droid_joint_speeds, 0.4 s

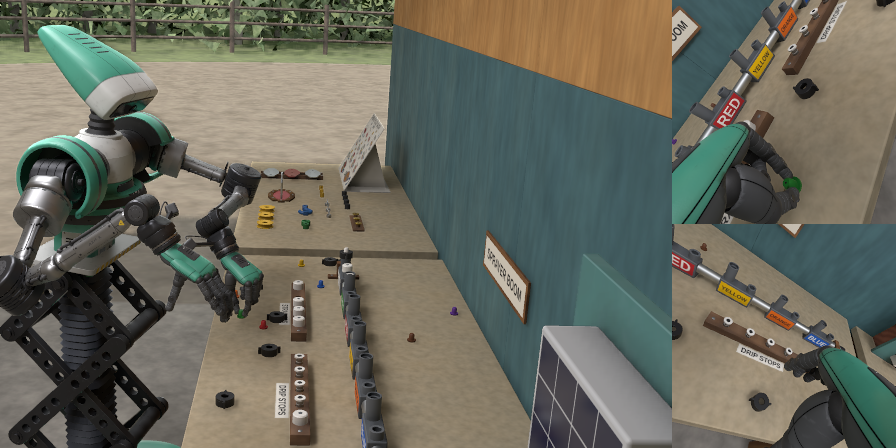R joints 8 55 25 113 59 -89 6, 450 -443 1029, 0 0 -100, 100 1 0, 96, tips 15 -12 123, 21 106 124, 4 106 125, -13 107 122, -28 104 102. L joints 76 16 -92 105 35 -75 73, 433 -106 889, 1 0 -100, -93 38 -1, 2, tips 15 -34 124, 16 -58 126, 6 -44 68, -10 -40 60, -21 -40 54. Torso joints 279. Base. Camera 962 -1809 1632, -17 94 -28, 98 19 4

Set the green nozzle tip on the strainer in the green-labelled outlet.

[0.00, 0.00, 0.00, 0.00, 0.00, 0.01, 0.00, 0.00, 0.000, 0.000, 0.000, 0.000, 0.000, 0.000, 0.000, 0.000, 0.000, 0.000, 0.000, 0.000, 0.000, 0.000, 0.000, 0.20, 0.25, 0.24, -0.04, 0.34, 0.01, -0.30, 1.00, 0.000, 0.000, 0.000, 0.000, 0.000, 0.000, 0.000, 0.000, -0.007, 0.000, -0.002, -0.003, -0.001, -0.002, -0.003, 0.002, 0.000, 0.000, 0.000]
